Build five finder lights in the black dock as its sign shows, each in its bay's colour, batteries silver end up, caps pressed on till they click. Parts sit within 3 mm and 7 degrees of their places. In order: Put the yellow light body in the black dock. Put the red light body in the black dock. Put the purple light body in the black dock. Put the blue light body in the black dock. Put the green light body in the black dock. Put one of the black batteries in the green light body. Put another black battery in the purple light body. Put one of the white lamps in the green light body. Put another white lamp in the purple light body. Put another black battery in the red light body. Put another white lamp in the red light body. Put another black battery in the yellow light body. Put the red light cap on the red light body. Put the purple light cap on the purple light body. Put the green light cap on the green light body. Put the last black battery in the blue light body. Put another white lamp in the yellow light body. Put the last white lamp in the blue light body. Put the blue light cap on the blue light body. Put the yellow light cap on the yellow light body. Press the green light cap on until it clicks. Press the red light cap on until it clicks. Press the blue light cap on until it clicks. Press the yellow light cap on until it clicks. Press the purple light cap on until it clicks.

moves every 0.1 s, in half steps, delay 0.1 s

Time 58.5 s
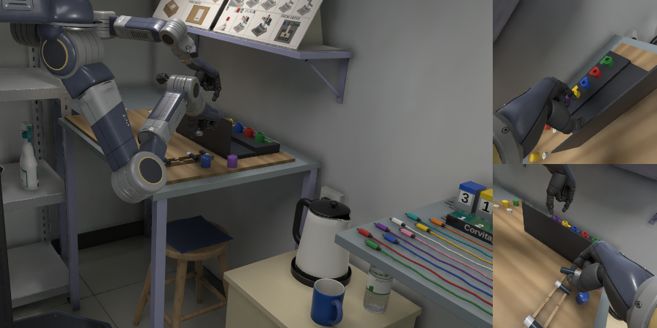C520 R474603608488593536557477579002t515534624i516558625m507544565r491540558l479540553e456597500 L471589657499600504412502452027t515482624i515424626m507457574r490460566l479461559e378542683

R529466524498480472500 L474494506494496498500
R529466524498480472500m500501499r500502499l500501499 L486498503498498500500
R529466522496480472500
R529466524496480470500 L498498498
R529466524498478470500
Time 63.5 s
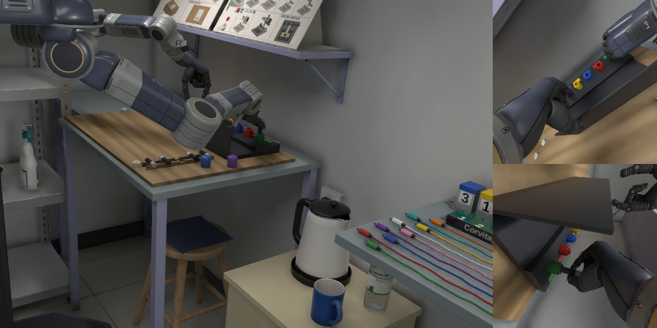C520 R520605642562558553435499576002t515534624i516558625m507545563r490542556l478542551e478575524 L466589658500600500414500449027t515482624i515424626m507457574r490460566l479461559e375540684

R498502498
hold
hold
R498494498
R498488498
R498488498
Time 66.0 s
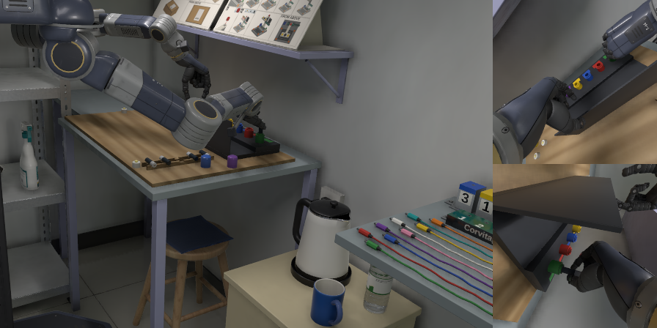C520 R520606642563557554435499576003t516534624i516558625m507545563r490542556l478542551e478576524 L467589658500600500414500449027t515482624i515424626m507457574r490460566l479461559e375540684

R498514498
hold
R500500498
Rt500508498
R498498498
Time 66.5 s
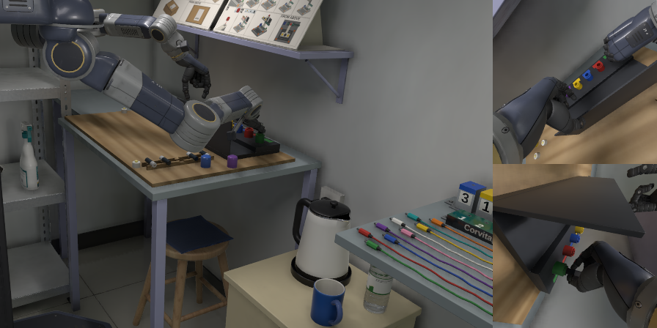C520 R520609642563557554435499576003t516534624i516558625m507545563r490542556l478542551e477577525 L467589658500600500414500449027t515482624i515424626m507457574r490460566l479461559e375540684

hold
Rt500506498i500495498 L498498496t500496500i499504500
R498498498500498500500t500502499i500498499 L493500482496498496500t500495500i499505500
Rt500499500i500501500 L488504467492498494500t500495500i500505500
R498498498500498500500t500498500i500502500 L481508449485498491500t500496500i500506500
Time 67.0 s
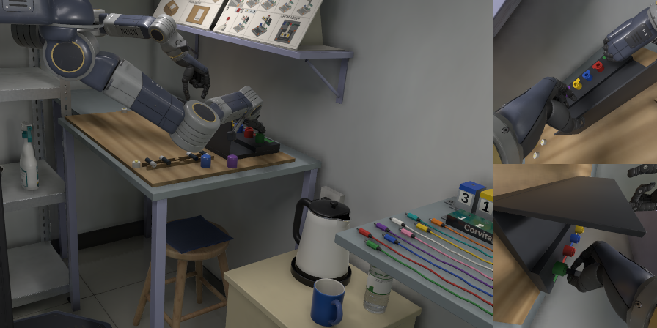C520 R520609642562557554435499576003t515534624i516559625m507545563r490542556l478542551e477577525 L466589655502600498414500448021t515478624i515428626m507457574r490460566l479461559e374542684

R498496498t501497500i500503500 L474512431481498489500t500496500e486528503
R500486496500502500500t501496500i500504500 L469522422481496487500t500499500i500502500e490534501
R503474490t500491500i499510500m500500502r500500503l500498504 L469532416479496485500t501495499i501506499m500500499r500500499l500500499e490546499
R515466475500502500500m500499507r500499504l500499503 L469538414477496485500t500498500i500501500m500499500r499500500l500500501
R524464461m500500506r500500505l501498506 L469540414479496485500t500497499i500505499l501500500
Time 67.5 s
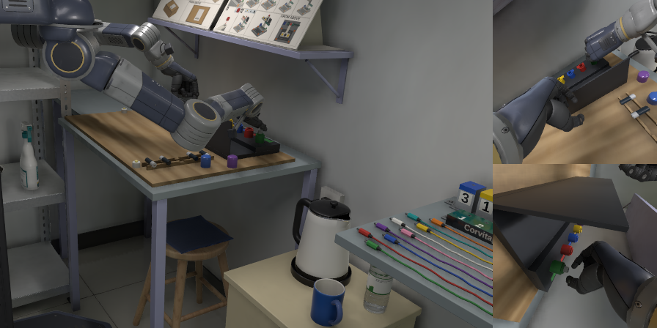C520 R522604640562557554435499576017t515525624i515569625m507544566r490542559l478540553e478575523 L458596633515596478416501445012t515473624i515435625m507457574r490460565l478461559e371553683

R533470446m500500506r500499505l500500503 L469542414479496485500t500501500i500498500r500500501l500500501
R536476440m500500505r500500503l500500503e502494466 L469542416479498487500e495572480
R535482446m500499504r500500502l500500502e502494472 L469542416479498487500t500501501e493572476
R527486456m499500502r500500502e501496480 L469540418479496485500e490576471
R518490471m499500501 L474534429481496487500e488568469
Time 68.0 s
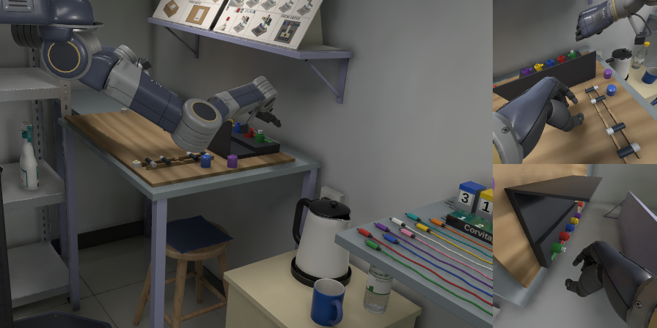C520 R530598627562557554435499576019t515523624i515571625m507543573r490542564l478540558e479574514 L451606611527589462418501443014t515473624i516433625m507456574r490460566l478461560e369574677

R511494481l501500501 L479526443485498491500
R504496492m500500501r500499501 L486518461490500495500
L491512477494500496500
Rr500499501l500499501
L498500498
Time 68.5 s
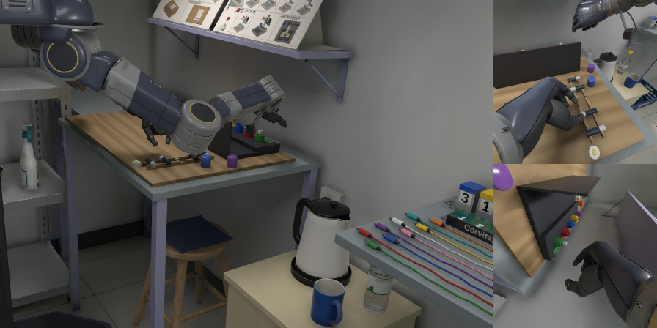C520 R533597623562557554435499576019t515523624i515571625m506543574r490541566l479540559e478574513 L447612599534582453419500441014t515473625i516433625m507456574r490460566l478461560e366583672

hold
hold
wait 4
L505510488
L513522475
L514530473
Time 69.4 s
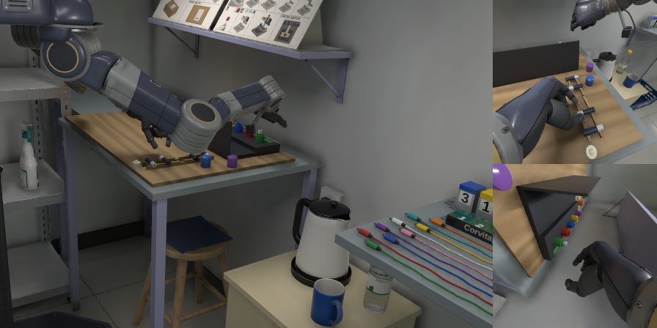C520 R533597624562557554435499576019t515523624i515571625m506543574r490540566l479539560e478574513 L449614596534582453419500441014t515473625i516433625m507456574r490460566l478461560e369586670

L513532477
L507530486e507510490
L500526494e500502496
L498516500
L498508500
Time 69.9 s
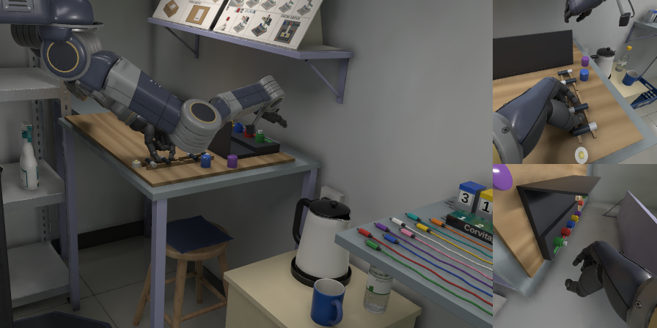C520 R533597624562557554435499576019t515523624i515571625m506543574r490540566l479539560e478574513 L451622593534582454419500441014t515473625i516433625m507456574r490460566l478461560e370588667

L498504500
hold
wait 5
Lt500494500i500504500
R498498500502502500500 L500498500498500500500
Lt500494500i500504500
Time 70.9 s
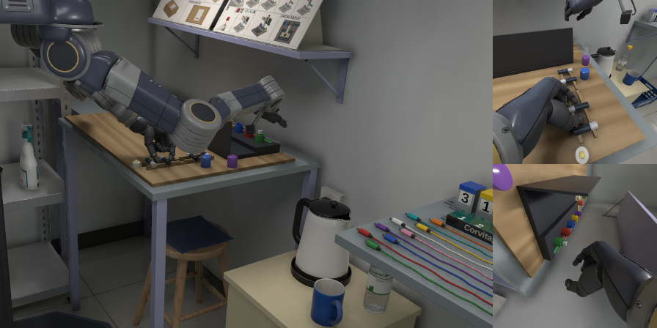C520 R533597624562557554435499576020t515523624i515571625m506543574r490540566l479539560e478574513 L451622593533582453419500441010t515470625i516435625m507456574r490460566l478461560e370589667

Lt500495500i500504500
R498498498 Lt500495500i500504500
R496498496 Lt499495500i500504500
R482494493498498502500 Lt500498499i500502499
R465490488494496502500 L498496500t500494497i501506498m500501498r500500498l501500498
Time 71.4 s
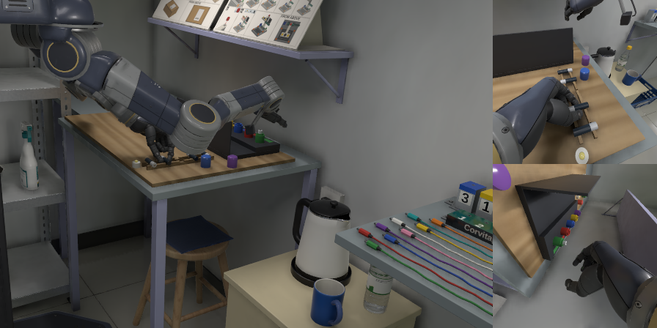C520 R532597623563557554436498577020t515523624i515571625m506543574r490540566l479539560e478574512 L451622593533582453419499441002t515465625i515439626m507456574r490460566l478461560e370588667

R447484479492496504500 L498482502502500500500t501491496i501508497m500500497r500500497
R432480472492496506500e500484458 L500466506506500502500t501491497m500500497r500500497l501499497
R420476469490496509500e499480454 L507454522512500505500m500500497r500500497
R412476465490494509500e497480456 L517448543519500511500m500500497r500500497l501500497
R408478465491494511500e496482458 L522446559523500517500m500500497r500500497l500500498
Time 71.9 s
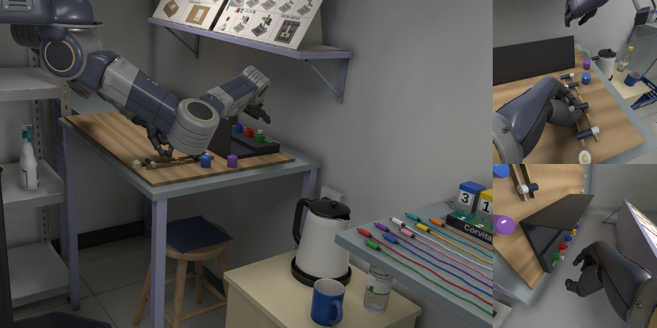C520 R514593616557564551433500574020t515523624i515571625m506543574r490540566l479539560e478570500 L453615598531586459419501441001t515464624i516440625m507456571r490460563l479460557e376583670

R408482465489494511500e496482464 L526450567527500518500m500500497r500500497l500500498
R408496463489494511500e492488466 L528452570529500520500m500500497r500500497l500500498
R408510463489494511500e488498467 L528452570529500520500
R410522465490494509500e486502473 L526452569527500520500t501492498m500500497r500499498l500499498
R410526467490494509500e486506475 L526452571527500520500
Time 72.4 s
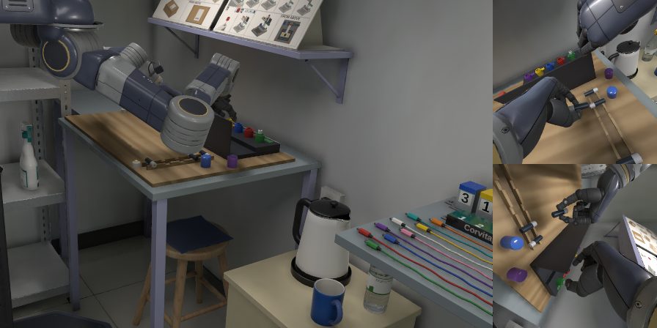C520 R489592606548574547429501570020t515523624i515571625m506543574r490540566l479539560e475568490 L460602617514598483419501442001t515464624i516440625m507456566r491460559l479460553e388564675

R412528467489494511500e487508477 L528452570529500520500m500500497r499499498l500499498
R412530465489494511500e485508479 L528454570529500520500
R412530465490494509500e485508481 L526456571529500520500
R410530467490494509500e485512485 L526458571529500520500m500499499r500498499l500499499
R410528467489494511500e489510487 L528466570529500518500
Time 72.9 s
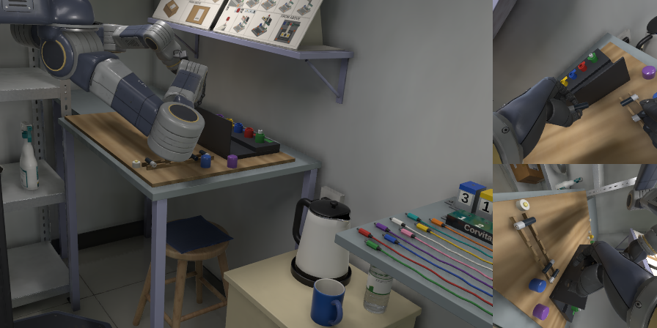C520 R465601597539582543425501566020t515523624i515571625m506543574r490540566l479539560e470570484 L467589638494599510419501442001t515464624i516440625m507456563r490459556l478459551e396546675

R412528465489496511500 L528478570529500518500
R412530465490496509500 L526498573531500520500
R414528467490494509500 L526516573531502520500
R424524472490494509500 L528528570529502518500e525492482
R441520477492496506500 L528532570529500518500e529492478
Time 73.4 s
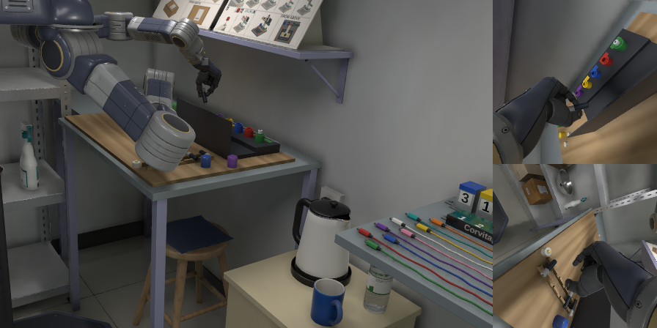C520 R440609587530588536422501563020t515523624i515571625m506543574r490540566l479539560e466574481 L475588659475590537418501443002t515464624i516440625m507455562r490458556l478458551e402539671

R459514484494498504500 L526534573529500518500
R475508491 L526534571529500518500
R486502497500498502500 L528534570529502520500
R494500498 L526534569527502518500
L522532559525500515500
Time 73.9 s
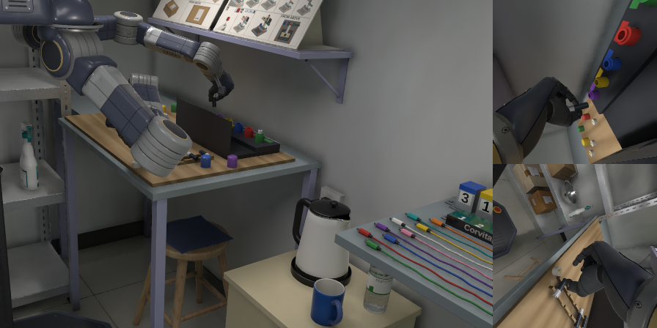C520 R432612584526590534421500561020t515523624i515571625m506543574r490540566l479539560e465576481 L482596680459570559418500443002t515464624i516440625m507455562r490458556l478458551e411542663

L517528547521500513500
L510520531512502507500
L503514516506502504500
L500506506
L498502500502502500500
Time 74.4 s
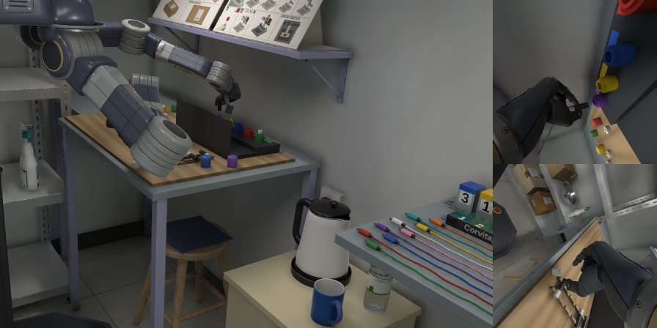C520 R433612584526590534421500561020t515523624i515571625m506543574r490540566l479539560e465576481 L486601690454557567418500443002t515464624i516440625m507455562r490458556l478458551e415547658

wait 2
L498500500
hold
R498500500
R496502502
hold
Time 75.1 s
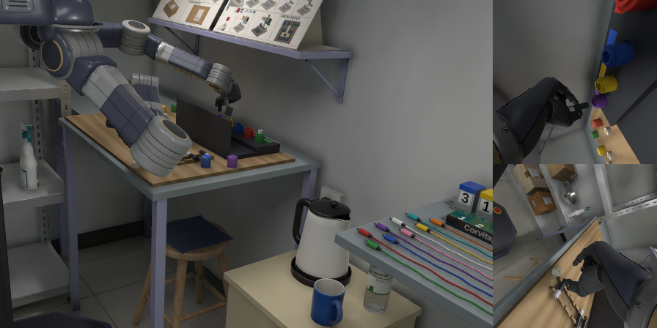C520 R433612584526590534421500561020t515523624i515571625m506543574r490540566l479539560e465576481 L486602690454557568417501444002t515464624i516440625m507455562r490458556l478458551e415547659

hold
hold
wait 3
R500522496498500500500 L498504498500500498500
R500544496 L498508496500500494500
R500546498 L498510496e506502496
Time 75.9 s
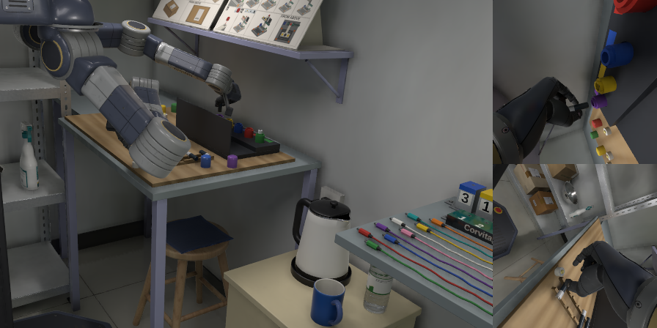C520 R433617584526591533421500561020t515523624i515571625m506543574r490540566l479539560e464577480 L486603690455558568417502444002t515464624i516440625m507455562r490458556l478458551e415548659

R500536498 L498510500
R498524498 L498510500
R498512500 L496512500
R498504500
hold
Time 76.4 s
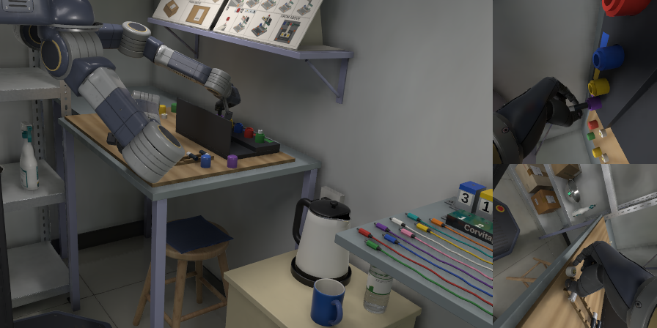C520 R433623584526591533421500561020t515523624i515571625m506543574r490540566l479539560e462579479 L486606690456558568417503444002t515464624i516440625m507455562r490458556l478458551e415548658

hold
L498498498
hold
L498504500
L498512500
R498500500 L498512500
L498508500
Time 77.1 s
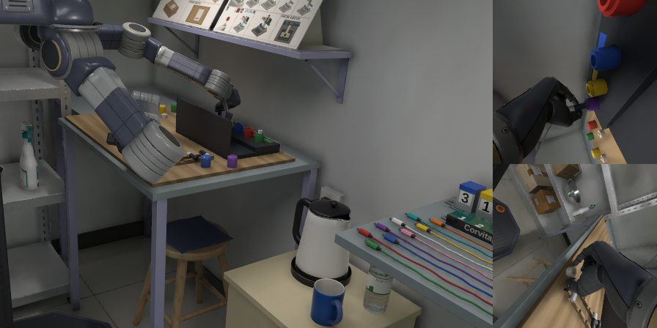C520 R433623584526591533421500561020t515523624i515571625m506543574r490540566l479539560e462579479 L486608690456558568417503444002t515464624i516440625m507455562r490458556l478458551e415550658

hold
hold
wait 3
L496498500
hold
hold
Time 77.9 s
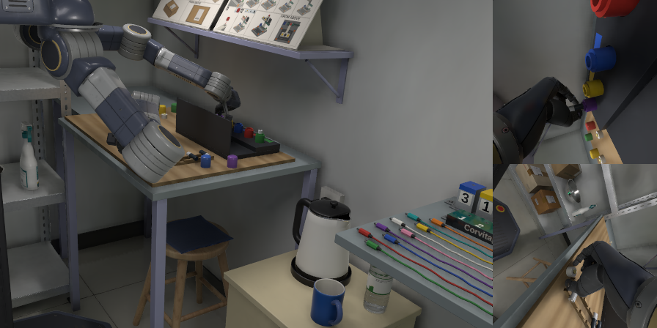C520 R433623584526591533421500561020t515523624i515571625m506543574r490540566l479539560e462579479 L486609690456558568417503444002t515464624i516440625m507455562r490458556l478458551e415550658

hold
Rt500504500i500496500 L498498500502498500500t501496499i501504499
R498500500500498500500 L498498500502496500500t501500500i500501500
Ri500496500 Lt500501500i500498500
Rt500503500i500496500 L496496500t500503500i500497500
Rt500503500i500496500 L492480502498504500500t500504500i500496500
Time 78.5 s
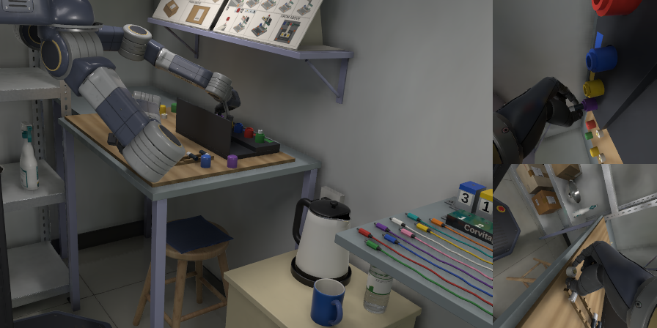C520 R433624584525591534420500560014t515527624i515568625m506543574r490540566l479539560e462578479 L486608690454558568418503442004t516466624i516438625m507455562r490458556l478458551e416550657

Rt500503500i500496500 L486464505496506498500t500510500i500492500m500500502r500501502l500501501
Rt500503500i500495500 L465456516490512497500t499510500m500501506r500502506l501502505
R498496500t499503500i500495500 L442458530486518497500m499500507r500501505l500501504e419452579
R498480502500502500500t499500500i500499500 L422480543482522495500t500504500m499500506r500501503l501502504e393462585
R502462504500506500500t501504499i501495498m500500499r500500499l500500499e504494504 L411504549478526495500i499499500m500500505r500500502l501501504e371478580
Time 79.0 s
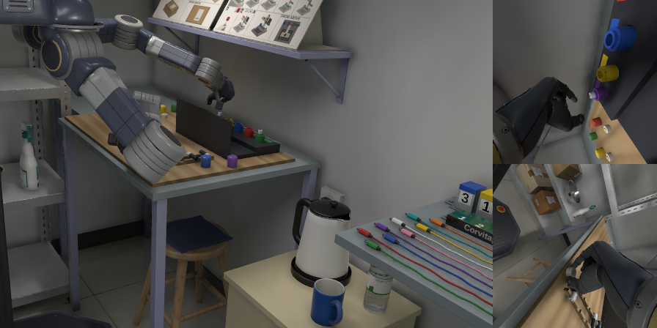C520 R433623584525591533420500560009t515529624i515563626m506543574r490540566l479539560e462578480 L478599695464564568412501452019t515476624i516430625m506455569r490459561l478460555e398541674

R521452517500512500500t501508498i501492497m500500497r500500497l501500497e517498519 L407516550476528495500t500501500m500501504r500500502l501501504e358490567
R542448532500520500500 L407522548476528495500m500501503r500500502
R563450544500526500500t501509498m500500497r500500497l501501497 L409524549476528495500r500500502
R575454552500532500500m500500497r500500497l501501497 L409524549476528495500m500500501r500500502l500500501
R579458555500534500500m500500497r500500497 L409524547476528493500m500500501r500500502
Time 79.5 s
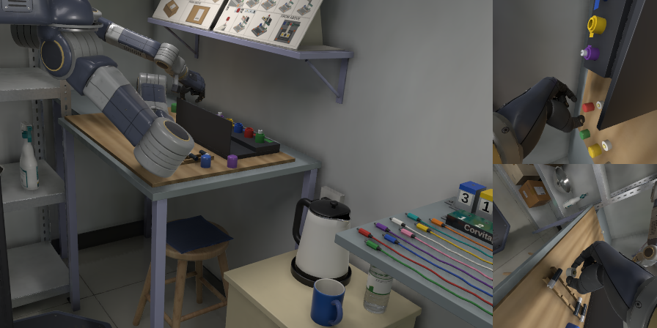C520 R444610592531591528432500573008t515530624i515562625m506544571r490540563l479539556e469577489 L453605708484580558403497478020t515478624i515429625m506457573r490459564l479461559e358540686

R581458555500534498500m500500497r500500497l500500498 L411524545476528493500e391468488
R581458555500534498500 L424518541480524495500e427456486
R581458555502536498500m500500497r500501497l500500498 L440510534484518497500e451466487
R581458553502536498500 L459508522488514497500e471488492
R581458553500534500500m500500497l500501498 L477504513494508498500e482502495
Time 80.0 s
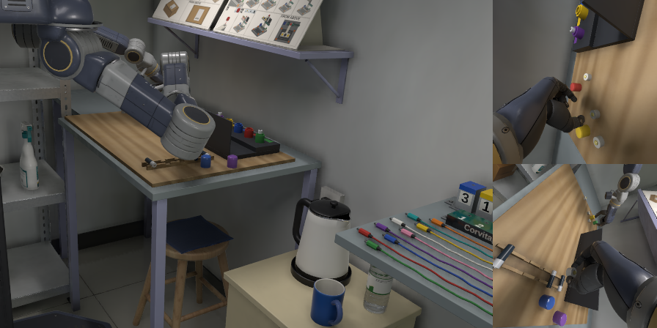C520 R467598608538591517460500592008t515530624i515562625m506544567r491541558l479540553e478571506 L434611719499590544400499500020t515478624i515429625m506457574r490459565l479461559e338533683

R581458555500534500500m500500497r499501498 L488500505498504500500e492506498
R581462555502534498500 L496500498e498504500
R584478557502534498500 Le506498502
R586498557500536498500m500501499r500502499l500501499
R585520555500536498500e500488566
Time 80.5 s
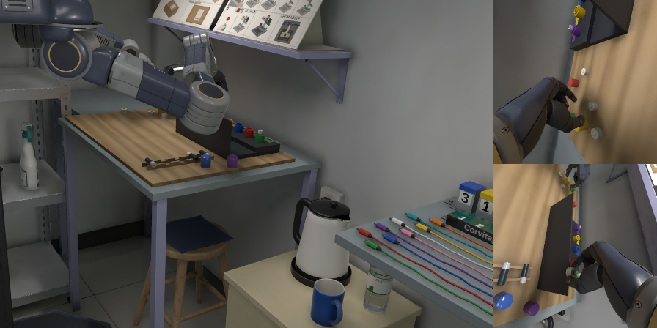C520 R491590623541591503492500600008t515530624i515562625m506544563r490542556l478541551e483563524 L432612720501591542400500503020t515478624i515429625m506457574r490459565l479461559e336533682

R583536555502534498500e496492562
R583542553502534498500
R581544551500532498500
R567540542500528498500
R552532531500522498500
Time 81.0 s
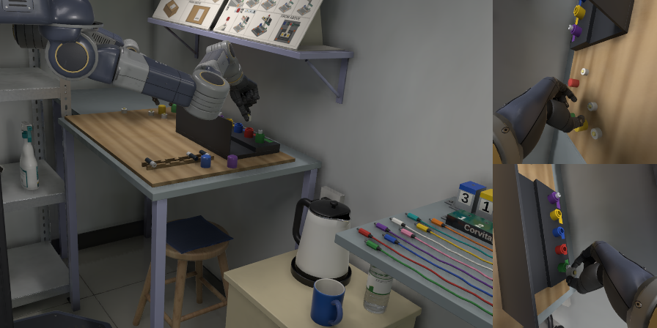C520 R513599639540591489525501597008t515530624i515562625m506545563r490543556l478542551e480561543 L432612720501591542400500503020t515478624i515429625m506457574r490459565l479461559e336533682

R535522520502514496500
R521514509502508496500
R508508502
R502502496500500500500
R500500496
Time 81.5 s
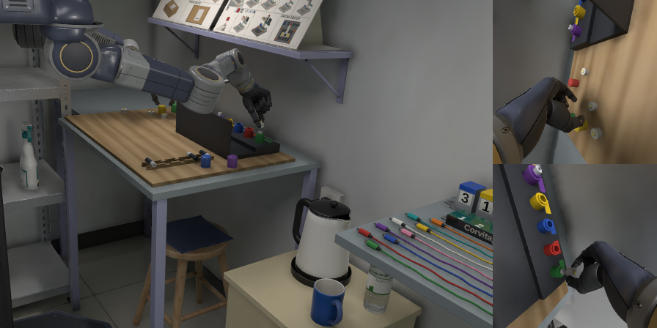C520 R520604643539591485535500594008t515530624i515562625m506545563r490543556l478542551e478561549 L432612720501591542400500503020t515478624i515429625m506457574r490459565l479461559e336533682

hold
hold
hold
L500498496
R500498494 L502498494
hold
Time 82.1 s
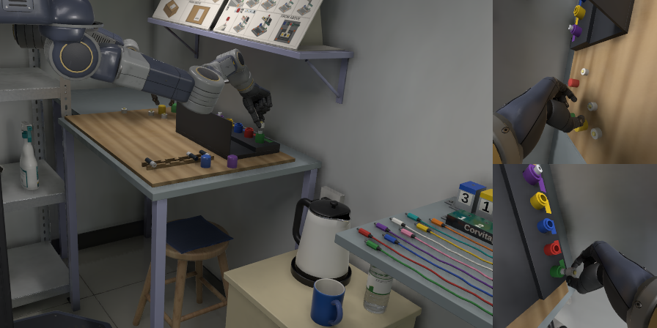C520 R520604643539591485534500594008t515530624i515562625m506545563r490543556l478542551e478561548 L432612720501591542400500503020t515478624i515429625m506457574r490459565l479461559e337533682

hold
hold
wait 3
R498502500 L500522498500500498500
R498506502 L500544498
R498508502 L500548498
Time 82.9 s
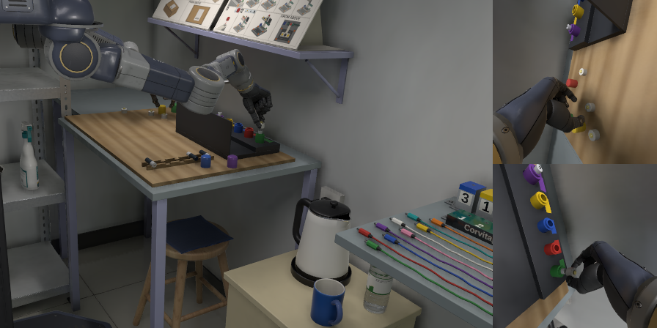C520 R520604643539591485534500594008t515530624i515562625m506545563r490543556l478542551e478561549 L432617720502591542400501503020t515478624i515429625m506457574r490459565l479461559e337536683

R498508500 L500538498
R498508496 L500522496
R498510496 L500510496e512504503
R500510496
R500510496
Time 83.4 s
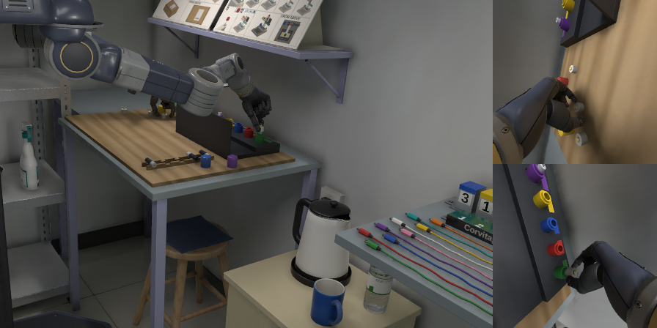C520 R520607643539591485534500594008t515530624i515562625m506545563r490543556l478542551e477563549 L432623720502591542400501503020t515478624i515429625m506457574r490459565l479461559e339540683

R500508498
R500504498
L500498496
hold
hold
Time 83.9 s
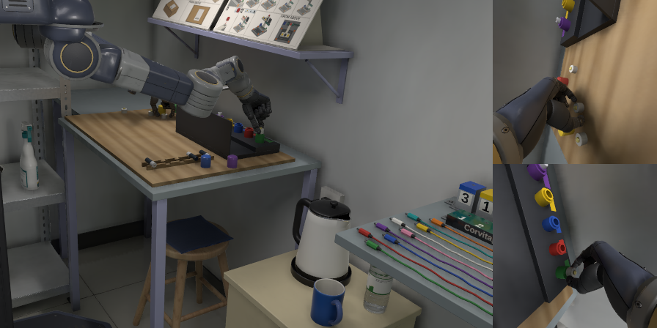C520 R520609643539591485534500594008t515530624i515562625m506545563r490543556l478542551e477564549 L432623720502591542400501503020t515478624i515429625m506457574r490459565l479461559e339540683

R498498496500498502500t500504499i500497499 Lt500495500i500505500
Rt500501500i500499500 L500498498500498500500
R500498496500498500500t500498500i500501500 Lt500495500i500505500
R500496498t500497500i500502500 Lt500496500i500505500
R498482496502502500500t500496500i500504500e504486500 Lt500496500i500505500
